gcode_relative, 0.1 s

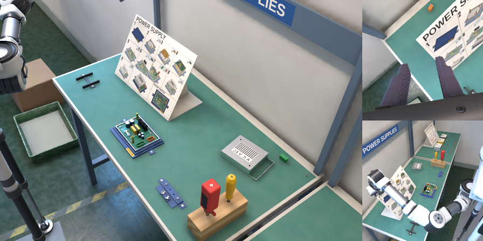R 779 278 359, 40 -16 -90, -37 -93 0, 37. Base. Camera 260 -1170 1094, 35 62 -70, 87 -49 0

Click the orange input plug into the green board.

G91 G1 X-2.9 Y-1.0 Z-2.9 A1.0 B1.0 C-3.5 S36.8
